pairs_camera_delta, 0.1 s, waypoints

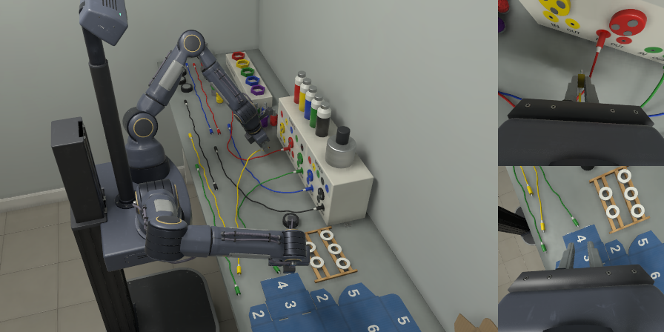R 109 282 1433, 0 37 93, 100 0 0, 24. L 63 -76 1997, 35 56 75, 47 59 -66, 12. Base. Camera 1301, 0 -76 -65

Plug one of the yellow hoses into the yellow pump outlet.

R: position x=+0 y=+3 z=-3 rotation rx=-0.2 ry=-0.3 rz=-0.2 | L: position x=+36 y=-30 z=+47 rotation rx=+0.2 ry=+11.6 rz=+4.1 grip=-12 | base forward=+0 left=+0 turn_left=+0.0
